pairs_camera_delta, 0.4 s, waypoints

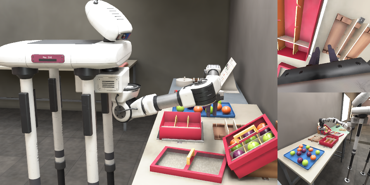R 375 110 1724, 1 97 23, 92 -10 39, 27. Base. Camera 1481, -1 -97 -24

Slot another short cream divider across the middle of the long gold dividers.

position x=+75 y=+5 z=+11 rotation rx=+0.6 ry=+25.0 rz=+5.6 | base forward=+0 left=+0 turn_left=+0.0
